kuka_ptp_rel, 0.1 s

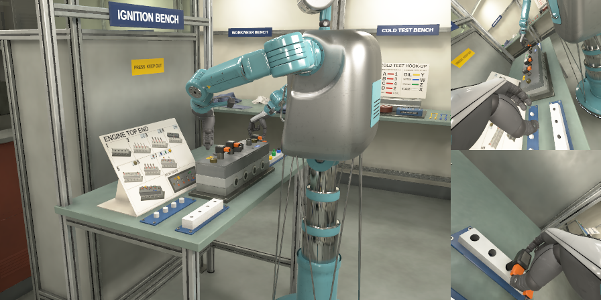R joints 72 70 -110 94 35 -26 65, 461 -418 110, 0 0 -100, 100 -1 0, 33, tips 15 14 124, 16 79 126, 6 44 67. L joints 79 108 -95 122 118 -50 -62, 270 397 265, 0 0 -100, -50 87 0, 32, tips 16 -23 124, 24 -70 125, 6 -70 125. Torso joints 451. Base. Camera -383 1492 572, 46 -85 -25, -88 -47 0

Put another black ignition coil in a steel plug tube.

R: PTP_REL {A1 2.12, A2 0.85, A3 -0.11, A4 2.28, A5 2.94, A6 -2.33, A7 -2.22}
R: GRIP(17.8)
L: GRIP(32.1)
